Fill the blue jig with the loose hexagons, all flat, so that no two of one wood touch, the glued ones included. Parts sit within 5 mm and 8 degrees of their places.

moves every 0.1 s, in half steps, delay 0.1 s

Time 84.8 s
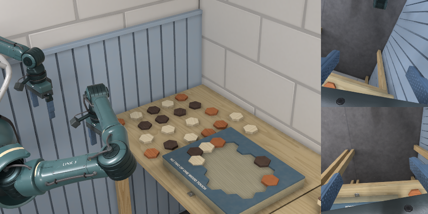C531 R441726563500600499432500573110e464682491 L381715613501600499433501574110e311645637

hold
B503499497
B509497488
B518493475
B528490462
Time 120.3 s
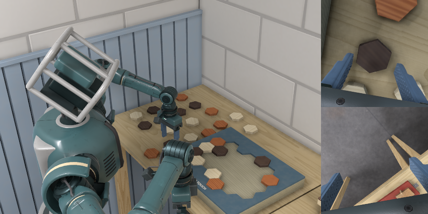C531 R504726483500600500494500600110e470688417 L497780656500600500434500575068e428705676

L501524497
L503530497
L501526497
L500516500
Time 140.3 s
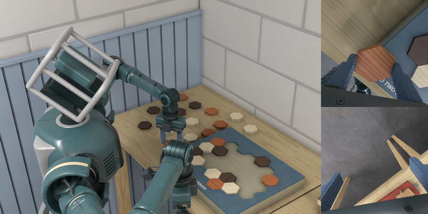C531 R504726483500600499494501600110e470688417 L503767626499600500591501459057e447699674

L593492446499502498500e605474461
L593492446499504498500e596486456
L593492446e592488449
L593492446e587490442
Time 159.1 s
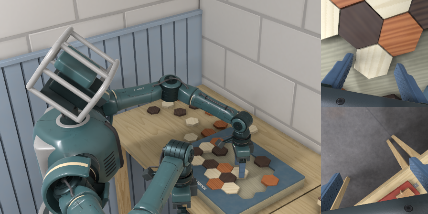C531 R504726483500600500494500600110e470688417 L562773595500600500494500600068e497702633

L477490589501502502500
L472496599501504502500
L473496605500504500500
L472496603500504500500
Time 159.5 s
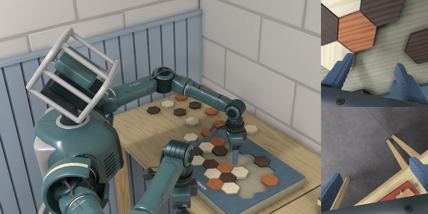C531 R504726483500600500494500600110e470688418 L557770615500600500496500600068e488701647

L471496602e455494550
L470496604501504502500
L471496606
L471498606500504500500
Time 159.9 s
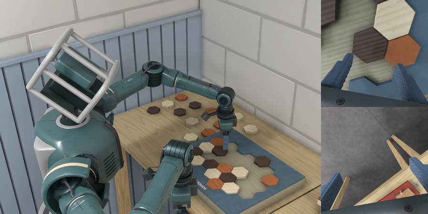C531 R504726483500600500494500600110e470688418 L550769638500600500499500600068e478700658

L472498603500504500500
L472500603500504500500e467500526
L473506601e469500521
L474516598500504500500e476508516
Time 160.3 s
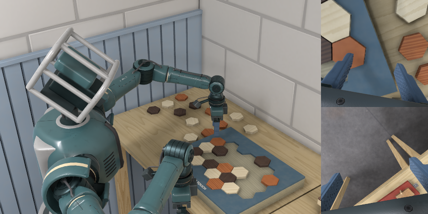C531 R504726483500600500494500600110e470688417 L544769661500600500502500600068e470701664

L478534580
L485544555
L492542529
L497532508
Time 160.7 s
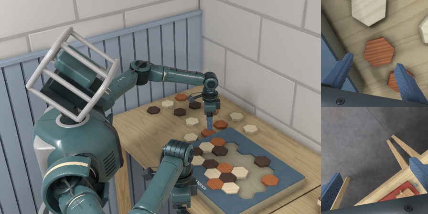C531 R504726483500600500494500600110e470688417 L540777677500600499503501600068e468705665

L500518500
hold
hold
hold
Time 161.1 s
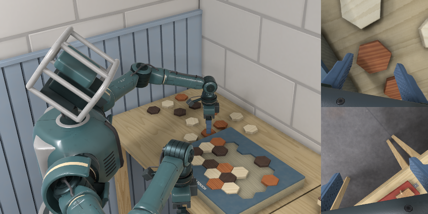C531 R504726483500600500494500600110e470688417 L540780677500600500503500600068e468706665

L501514497500502500500
L503528497
L503528497
L500520500
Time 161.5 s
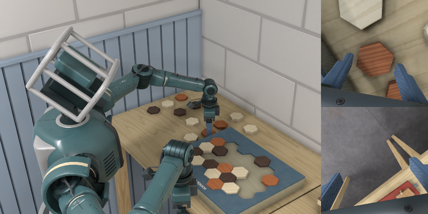C531 R504726483500600500494500600110e470688417 L540785677500600500504500600068e470708664

L500512500
hold
hold
L500500500500500500482
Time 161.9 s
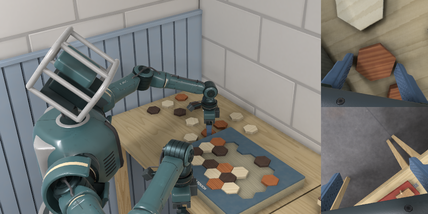C531 R504726483500600500494500600110e470688417 L540786677500600500504500600068e470709664

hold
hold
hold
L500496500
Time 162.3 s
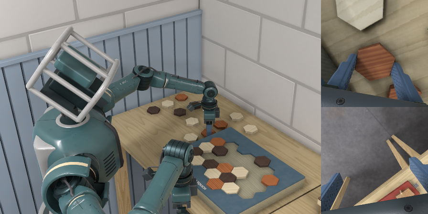C531 R504726483500600500494500600110e470688417 L540786677500600500504500600057e470709664

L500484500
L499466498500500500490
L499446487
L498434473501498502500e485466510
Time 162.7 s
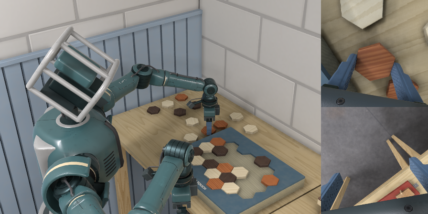C531 R504726483500600500494500600110e470688417 L540779676501600500504500600058e468706665

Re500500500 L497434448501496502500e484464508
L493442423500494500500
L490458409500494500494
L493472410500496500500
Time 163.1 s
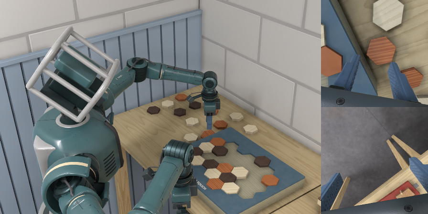C531 R504726483499600500494500600110e470688417 L539767660500600500500500600048e465700667

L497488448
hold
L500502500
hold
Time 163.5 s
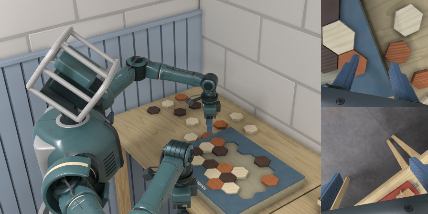C531 R504726483500600500494500600110e470688417 L538765654500600500499500600050e465699667

L500500500500500500518
L500502504500508500500
L501504508500518500500
L501506514500528500500
L501508519500534500500
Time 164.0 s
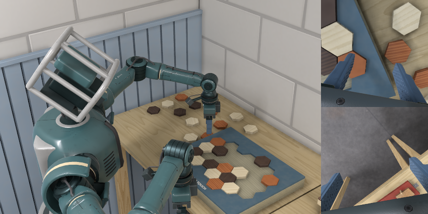C531 R504726483500600500494500600110e470688417 L538766655500600500509500600068e465700667

L500510522500536500500
L501512523500536500500
L503514525500536500500
L503514525499536503500
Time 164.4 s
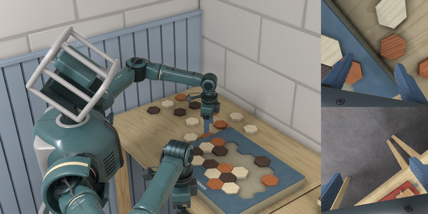C531 R504726483500600500494500600110e470688417 L538768660501600500535499594068e465701667

L501512525499536503500
L501514525500536500500
L501516523500536500500
L502518521500536500500e504502500
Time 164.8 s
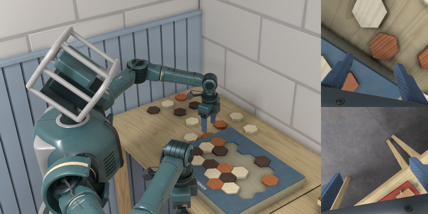C531 R504726483500600500494500600110e470688417 L539771665500600500560500580068e465703667

L502522516500538500500e506502498
L501522514500536500500
L499522509500536500500
L500520504500536500500
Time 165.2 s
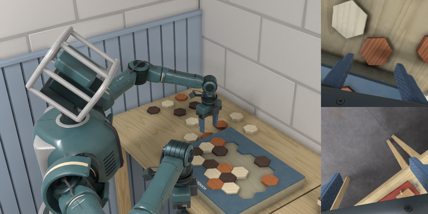C531 R504726483499600500494500600110e470688417 L539776669500600500579500561068e466704666

L501516502500532500500
L500508500500524500500
L500504500500512500500
L500502500500504500500
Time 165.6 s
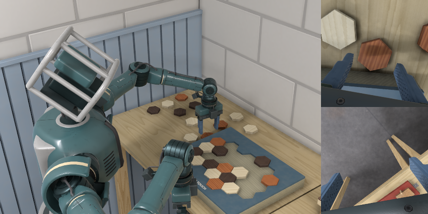C531 R504726483500600500494500600110e470688417 L539779669500600500591500542068e467705666

hold
hold
L498520501
L499538503
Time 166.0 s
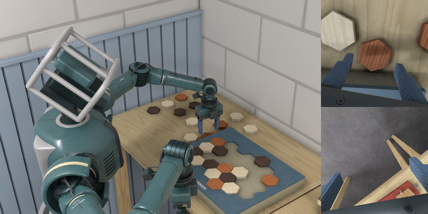C531 R504726483500600500494500600110e470688417 L539780669500600500591500542068e467706666

L501536502
L500524500
hold
hold
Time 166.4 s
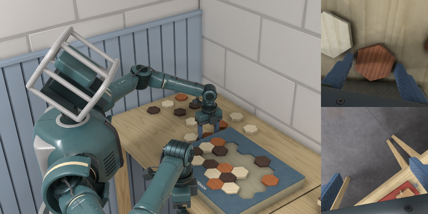C531 R504726483500600500494500600110e470688417 L539786669500600500591500542068e468708665

L502500499
L502500499500500500482
hold
hold
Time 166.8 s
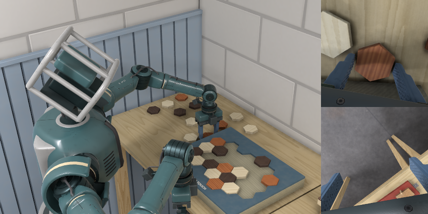C531 R504726483500600500494500600110e470688417 L539786669500600500591500542058e468709665

hold
L500494500
L500480500
L500462500500504500490
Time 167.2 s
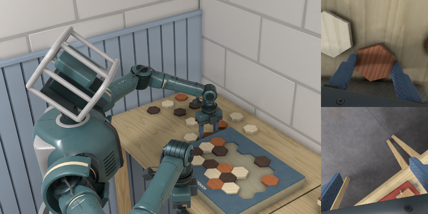C531 R504726483500600500494500600110e470688417 L539784669500600500591500542057e468708665

L498446501500514500500e492474507
L499434492500524500500
L498432477501532502500
L497442454499538503500
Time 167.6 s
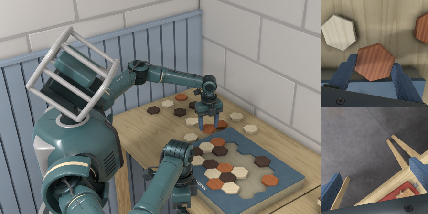C531 R504726483500600500494500600110e470688417 L539771667500600500597500526057e465702667

L495460433498538501500
L494478420500536500500
L495486416500536500500
L494490414498538501500e514492492
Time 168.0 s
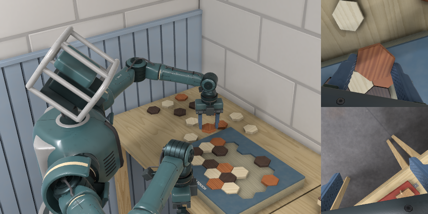C531 R504726483500600500494500600110e470688417 L538765651500600500600500498057e465701667

L492494415498538501500e517486489
L494496414500538500500e519492488
L494496414500538500500e521500487
L493500421498534501500e526494483
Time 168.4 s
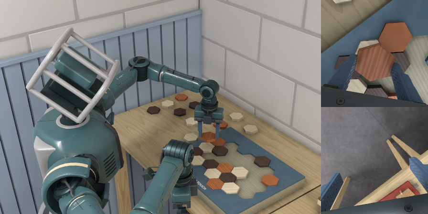C531 R504726483500600500494500600110e470688417 L536763632500600500595500469057e470699664

L493506434498526501500e524498484
L496510452500518500500
L499518475500508500500
L499516492
